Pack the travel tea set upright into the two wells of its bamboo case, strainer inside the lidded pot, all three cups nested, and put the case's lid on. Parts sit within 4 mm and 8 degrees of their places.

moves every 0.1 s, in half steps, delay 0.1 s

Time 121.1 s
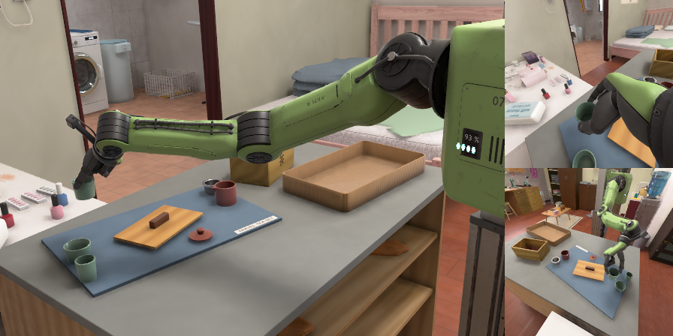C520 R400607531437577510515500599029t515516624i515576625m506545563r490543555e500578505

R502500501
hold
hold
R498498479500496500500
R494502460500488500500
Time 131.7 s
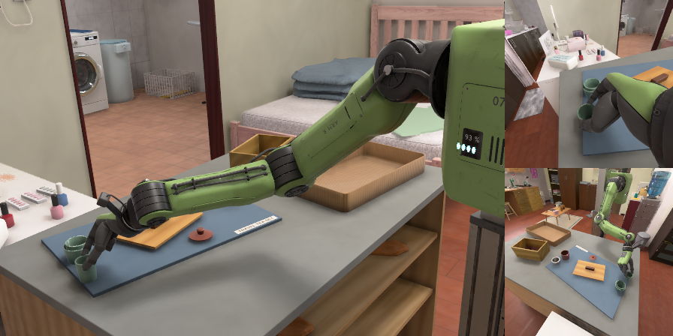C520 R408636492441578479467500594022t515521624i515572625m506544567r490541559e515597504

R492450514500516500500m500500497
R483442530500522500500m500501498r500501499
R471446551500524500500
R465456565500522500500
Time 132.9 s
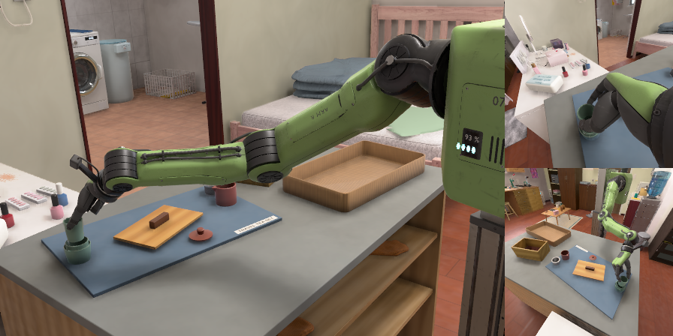C520 R397623514437577493490500599023t515521624i515572625m506545563r490542556e504587501

R500502500
R500520500500496500500
R500536500500492500500
R500540500500492500500
R500534500500492500500
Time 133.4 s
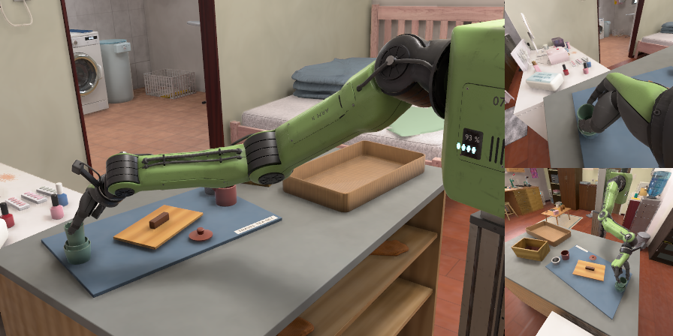C520 R397627514437577491487501599023t515521624i515572625m506545563r490542556e504589501

R500526500500492500500
R502520501
R502510501500498500500
hold
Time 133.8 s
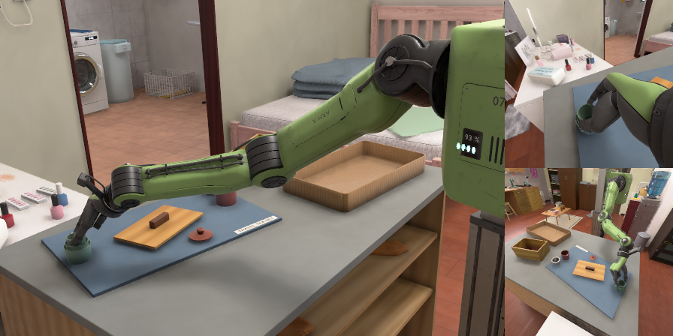C520 R397634514438577488482501598023t515521624i515572625m506545563r490542556e505590500

R501500498
hold
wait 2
Rt501506499i500494499
Rt499500500i500499500
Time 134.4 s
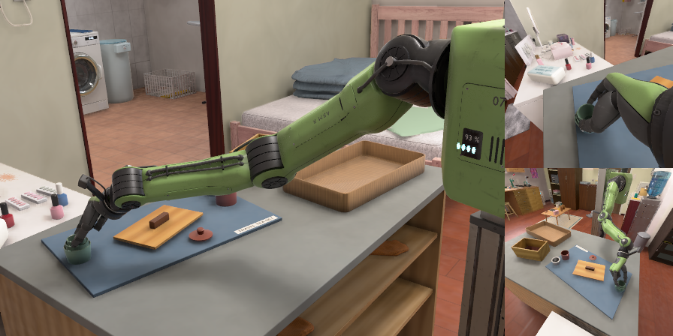C520 R397634514438577488482501598023t515521624i515572625m506545563r490542556e505590500

Rt500498500i500501500
Rt500498500i500503500
Rt500497500i500504500
Rt500494500i500506500m500499503r500499502
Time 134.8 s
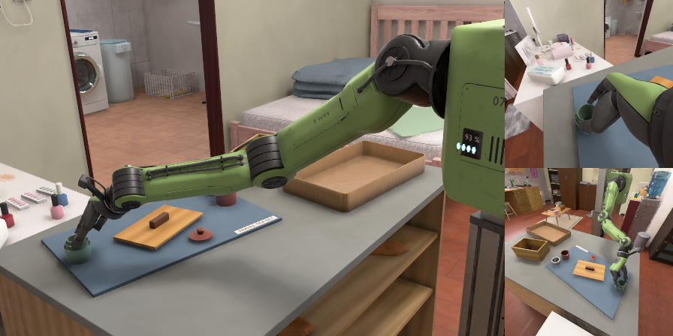C520 R397634514438577488482501598027t515518624i515575626m506545563r490542556e505590500

Rt500496500m500500506r500499505
Rm500499507r500498507
Rm500500506r500499506
Rm500500505r500500504
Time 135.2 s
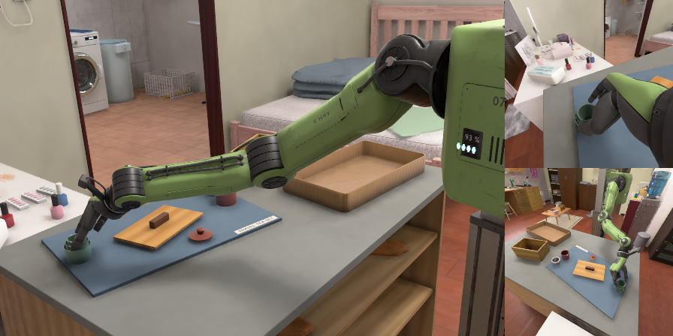C520 R397634514438577488482501598033t514514624i515580626m506543570r490540562e505590500

Rr500500503
Rm500500502
hold
hold
R500488500500502500500
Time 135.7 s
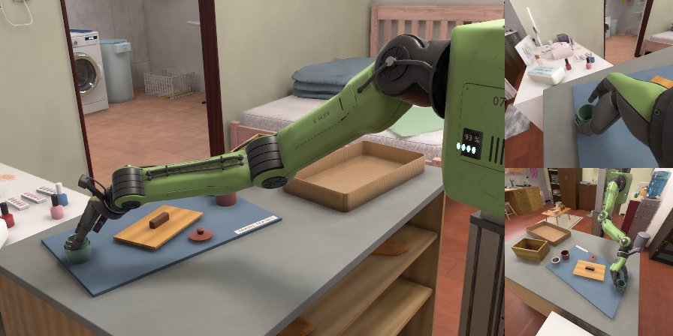C520 R397634514438577488482501598033t514514624i515580626m506544574r490540566e505590500

R500480500500504500500
R500484500
hold
R500498500
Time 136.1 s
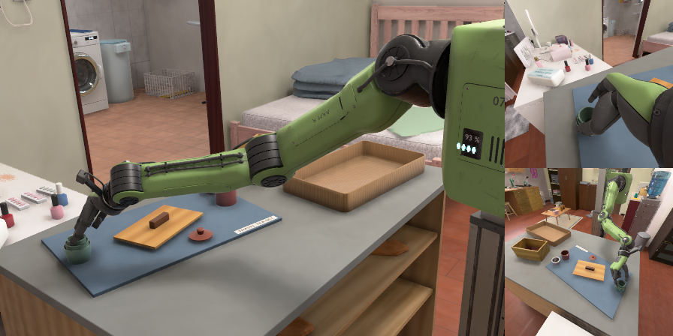C520 R397631514438577489483500599033t514514624i515580626m506544574r490540566e505590500

hold
Rt500496500i500504500
R498496499501502492500t500492500i500509500
R498494499505502485500
R496494498508496477500t501495500
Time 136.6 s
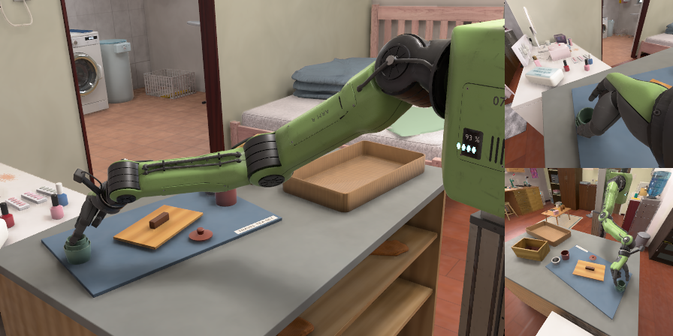C520 R397631514442581491484500599043t514507625i515587626m506544574r490540566e503588498

R496494498508492471500
R495492498508488471500
R496492498509482474500
R496494500511478474500
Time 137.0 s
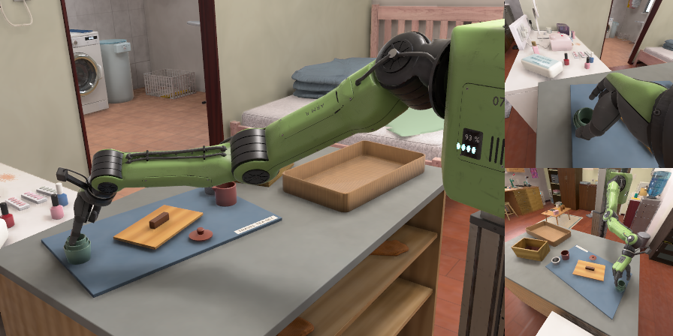C520 R396630513459591492477498597046t515505625i515589626m506544574r490540566e498585493

R497496501510476476500
R496496498511474479500
R496496498511474481500
R496498498512472483500
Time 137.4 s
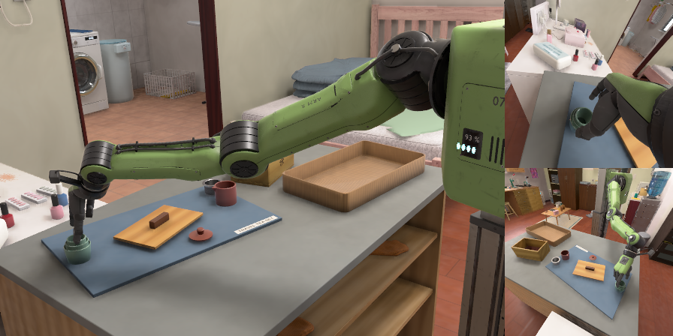C520 R396629513477597494458496591046t515505625i515589626m506544574r490540566e493580490

R496498498513472486500
R499498497513472486500
R499498497513472486500
R497498497515472487500
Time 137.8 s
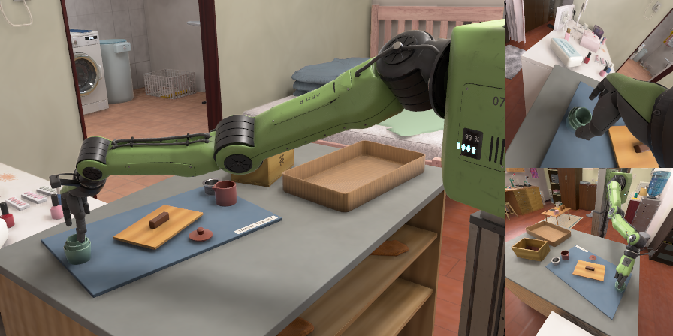C520 R396629513489599499440494580046t515505625i515589626m506544574r490540566e491577488

R497498497515470487500
R499498497515472487500
R499498497516472489500
R499500497517472490500
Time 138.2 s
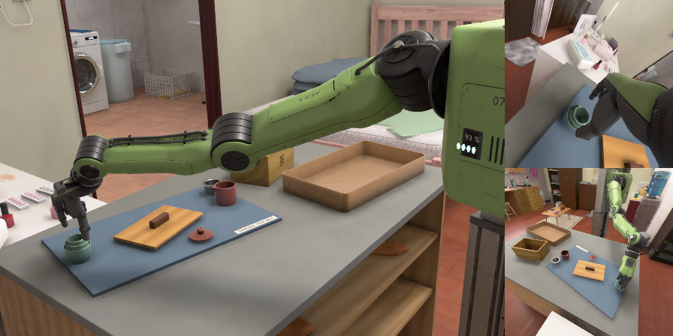C520 R396629513498600509423493564046t515505625i515589626m506544574r490540566e490575487

R499500497517472490500
R500500496519472491500
R500500496520472494500
R500500496518474495500
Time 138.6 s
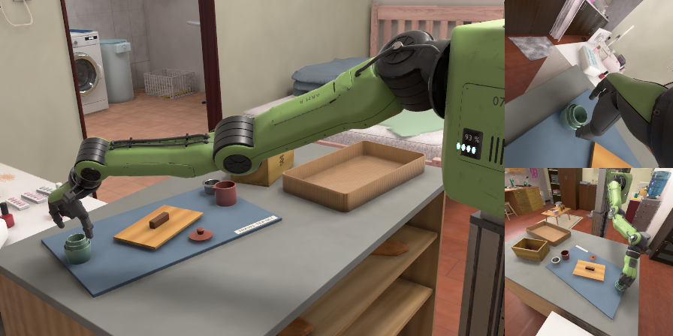C520 R396629513502597523411491544046t515505625i515589626m506544574r490540566e491577487

R501500498516478494500
R501500498512482497500
R501500498510488498500
R501500498504494500500
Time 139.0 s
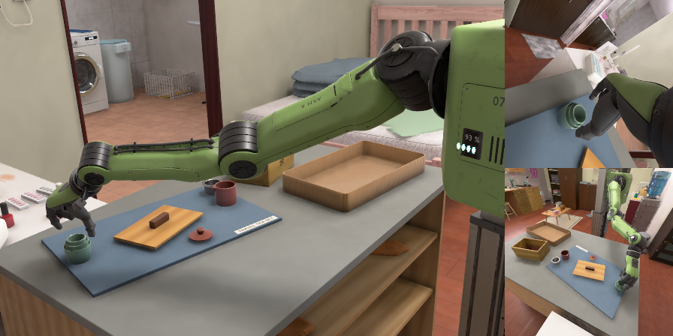C520 R396629513501594534405490529046t515505625i515589626m506544574r490540566e492580488

R500500500
R500500500500500500500
hold
R501502498
R499524497500496500500
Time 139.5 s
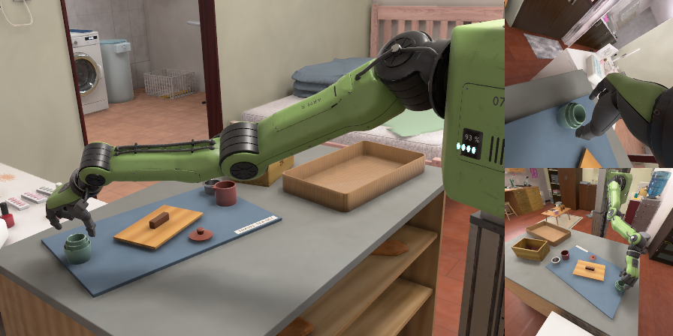C520 R396629513500594535404490527046t515505625i515589626m506544574r490540566e493580488

R498548499500492500500
R500552500500490500500
R501540498500492500500
R501522498
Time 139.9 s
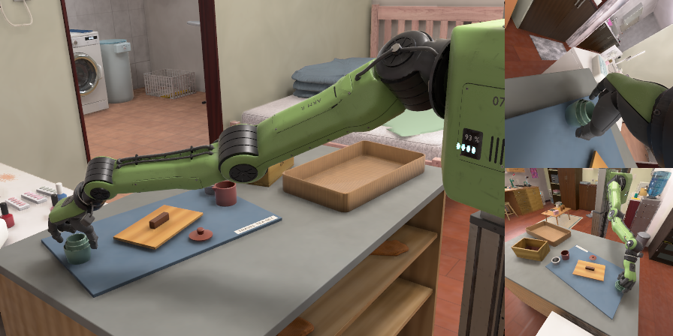C520 R396638513499594535403490522046t515505625i515589626m506544574r490540566e493581486

hold
hold
Rt500504500i500497500
Ri500496500
Rt500504500i500496500
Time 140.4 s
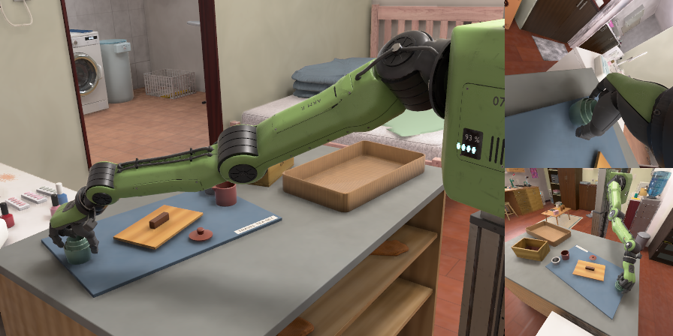C520 R396640513498594535403490521043t515507625i515587626m506544574r490540566e492581486

Rt500504500i500496500
Ri500496500
Rt500503500i500496500
Rt500503500i501500500
Rt500501500i501498500
Rt500505500i500494500m500500499r500500499
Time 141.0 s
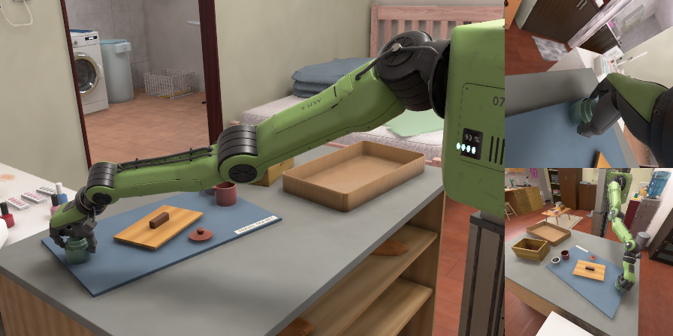C520 R396640513498594535403490521037t515511625i515583626m506544574r490540566e492581486

Rt500509499i500489499m500500497r500500497
Rt501511499i501489499
Rt501512499i501488499m500500497r500500497
Rt501513499i501488499m500500497r500500497
Rm500500497r500500497
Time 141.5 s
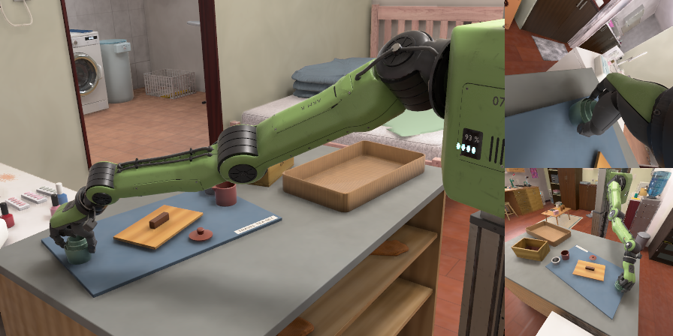C520 R396640513498594535403490521035t515512624i515580626m506544571r490540563e492581486

Rm500500497r500500497
R500498500
R501484498500502500500m500500497r500501497
R503466499500508500500
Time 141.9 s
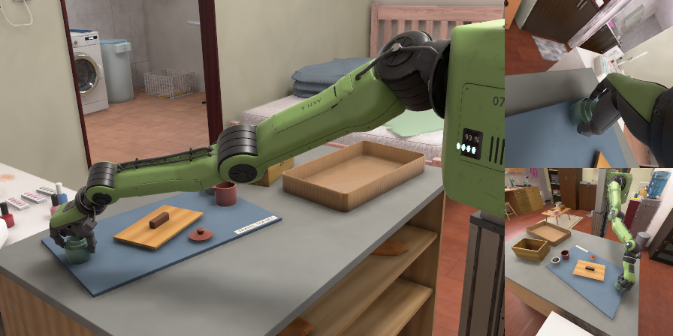C520 R396640513498594535403490521035t515512625i515580626m506544567r490540559e492581486

R516444494500516500500m500500497
R532430488500522500500m500501498r500501499
R550426481500526500500
R565430476500530500500
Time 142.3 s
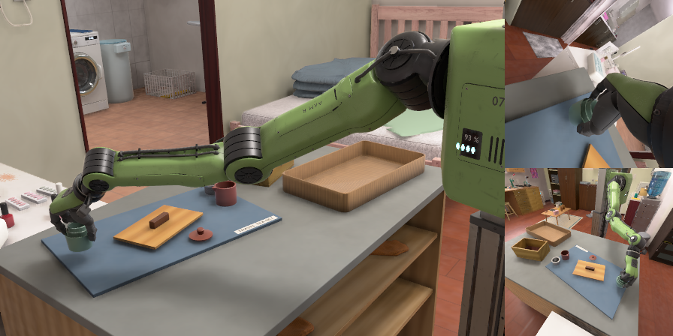C520 R399629511502594535406490531035t516512625i515580626m506544564r490541557e495583490

R572438470500530500500m500501499r499501499
R573442469500528500500
R567446466499522497500
R558452467499516497500
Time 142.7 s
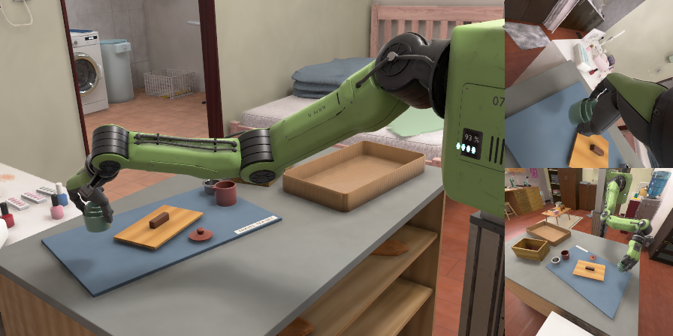C520 R414615505508594534414489551035t516512625i515580626m506545563r489543556e501586498

R543466471499510497500
R530482476
R515492485
hold
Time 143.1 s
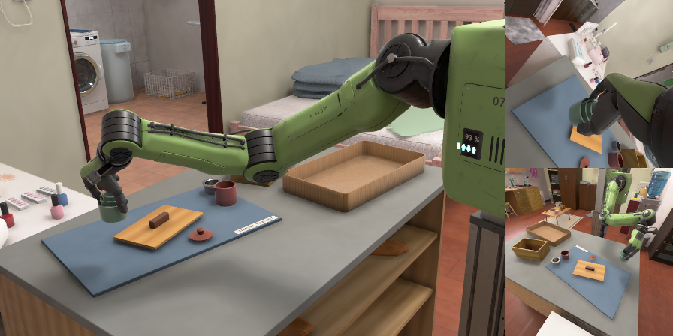C520 R424608499512594533419490557036t516512625i515580626m506545563r489543555e502587499

hold
hold
B500500504
B500500515
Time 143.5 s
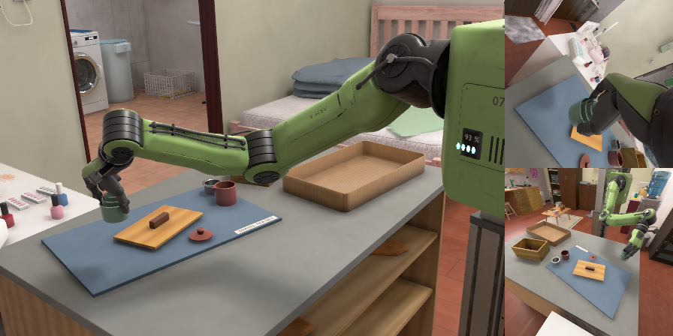C520 R424608498512594533419491557036t516512625i515580626m506545563r489543555e502587499

B500500531
R500498496 B500500546
B500500558
R502498496 B500500565
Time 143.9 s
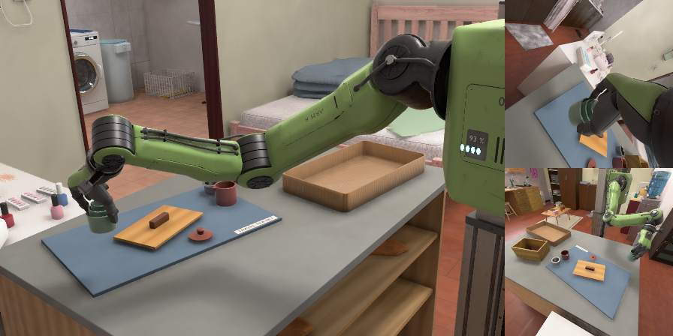C520 R420608483510594533414491550036t516512625i515580626m506545563r489543555e497587490

B500500569
B500500569
B500500565
B500500557
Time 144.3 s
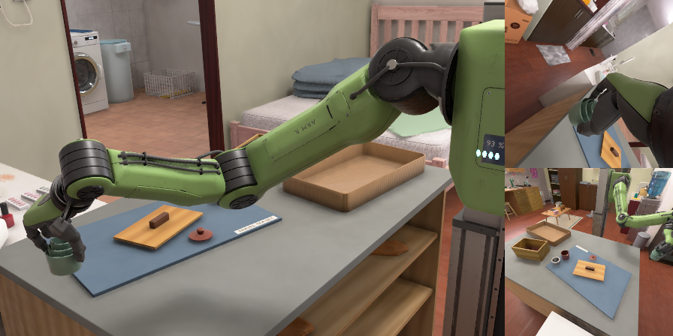C520 R414608444503594535406491532036t516512625i515580626m506545563r489543555e489587468

B500500546
B500500532
R499498502 B500500516
R498498504 B496500504
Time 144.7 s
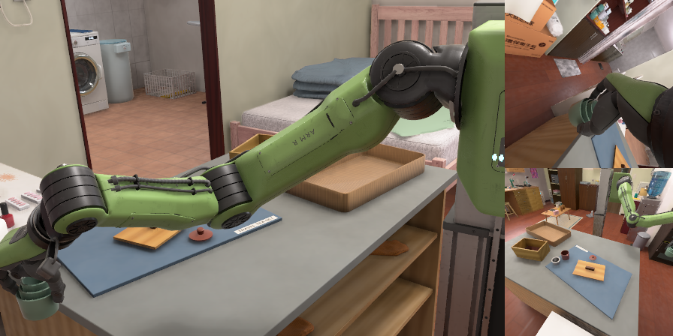C520 R415608417498594535402491518036t516512625i515580626m506545563r489543555e486587451

B486500499
B473500499
B460500500
B450500500
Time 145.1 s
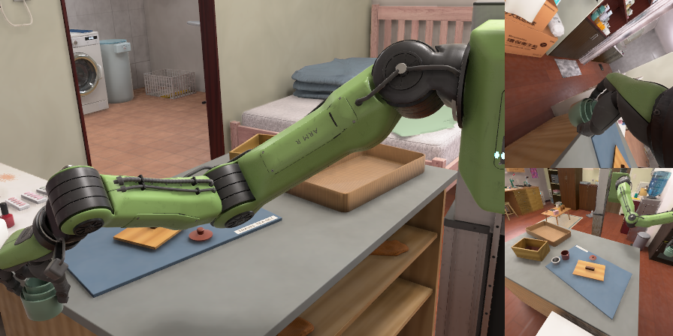C520 R419608423498594535402491517036t516512625i515580626m506545563r489543555e491587459

B442500500
B439500500
R502498501 B439500501
B441500501
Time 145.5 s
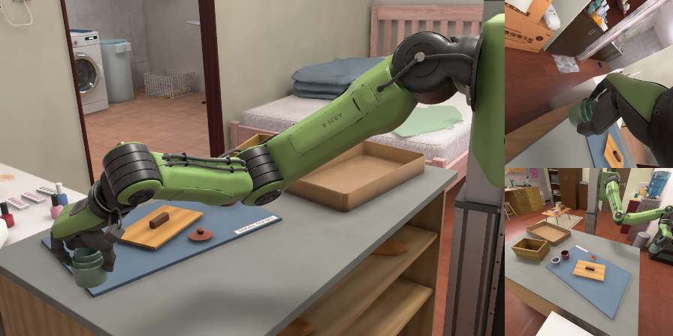C520 R431608442497594535402491517036t516512625i515580626m506545563r489543555e501587476

B447500501
B456500500
B468500500
B481500500
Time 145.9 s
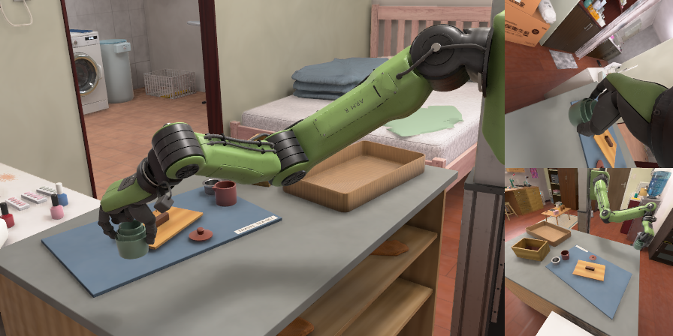C520 R443607462497594535402491517036t516512625i515580626m506545563r489543555e513587496

B493500499
B499500494
B501500485
B501500475
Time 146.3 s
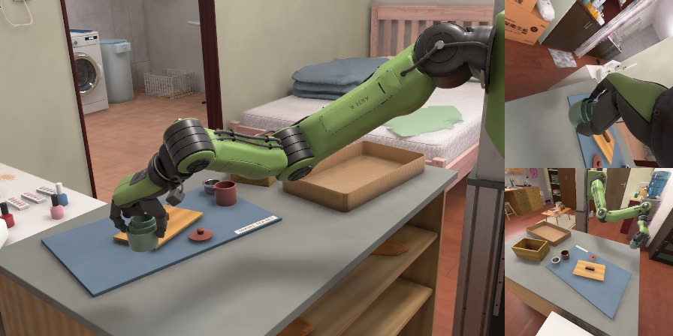C520 R445608467497594535402491517036t516512625i515580626m506545563r489543555e515587501

R502498505 B500500466
B500500457
R499498502 B500500450
B500500443
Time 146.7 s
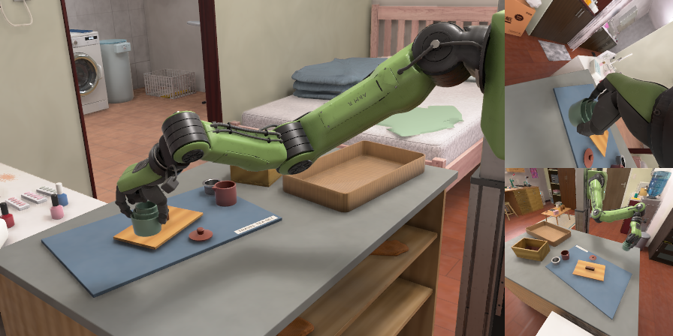C520 R444608485501594535404491527036t516512625i515580626m506545563r489543555e517587512

B500500437
B500500431
R504498502 B500500427
R502498501500502500500 B500500424
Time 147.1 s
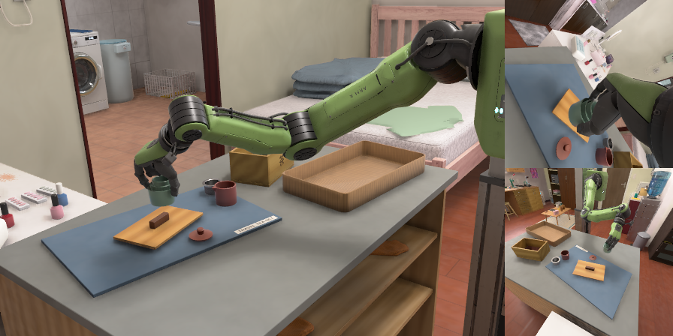C520 R447608521508594534411491545036t516512625i515580626m506545563r489543555e524587533

R502498501 B500500421
B500500419
B500500419
B500500420
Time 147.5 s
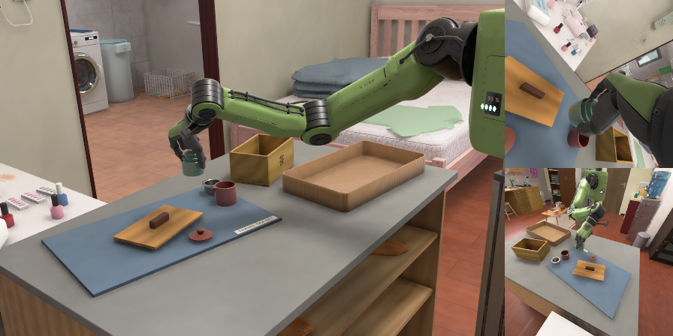C520 R463608570517594531427491568036t516512625i515580626m506545563r489543555e542587563

B500500422
B500500424
B500500428
R501498498502500501500 B500500434
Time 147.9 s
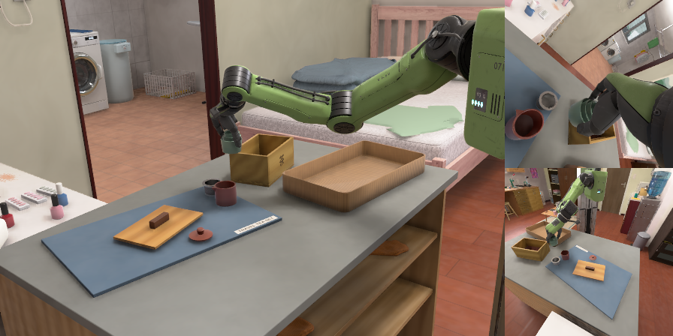C520 R483608603523594527442491581036t516512625i515580626m506545563r489543555e557587578

B500500440
B500500446
B500500454
B500500462
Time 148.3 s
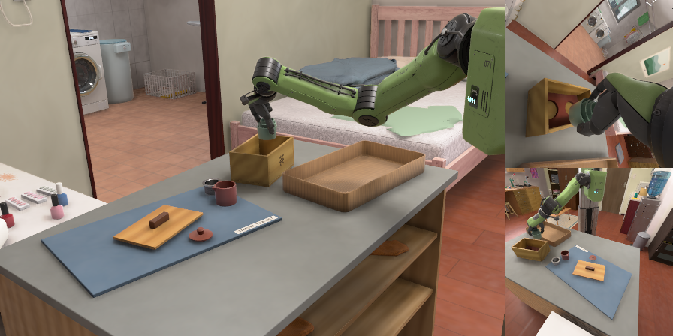C520 R508608629527594522458490590036t516512625i515580626m506545563r489543555e576587591

R499498497 B500500471
R499498497500500500500 B500500480
R499498497 B500500489
R499498497
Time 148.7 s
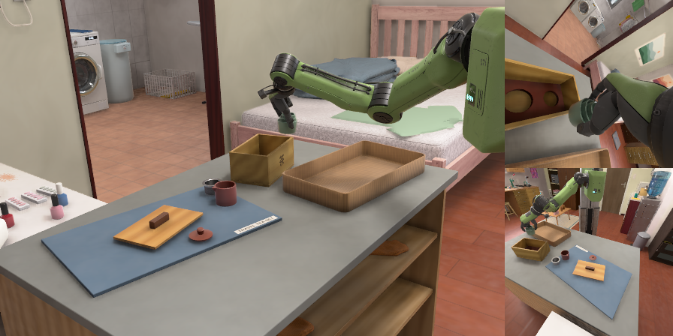C520 R522608640529594520467490594036t516512625i515580626m506545563r489543555e586587595

hold
hold
hold
hold
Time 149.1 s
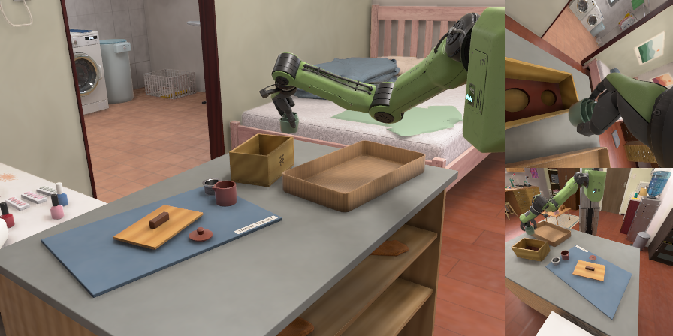C520 R522608640529594519468491594036t516512625i515580626m506545563r489543555e586587595

R488490508500494500500
R473484517500488500500
R455494528498480499500
R443510536498472499500
